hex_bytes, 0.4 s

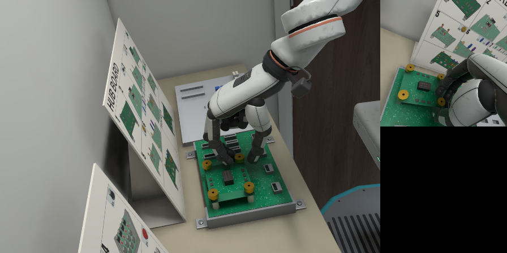R 20 500 597, -2 100 -3, -97 -1 25, 25, tips 21 44 177, 34 90 178, 9 90 177, -14 59 89, -31 57 80. Camera 561, -10 57 82, 99 17 0

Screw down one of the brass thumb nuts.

8047FD7D6800800800D008008008007F37FC8008007F780D8057EF8248097FD829
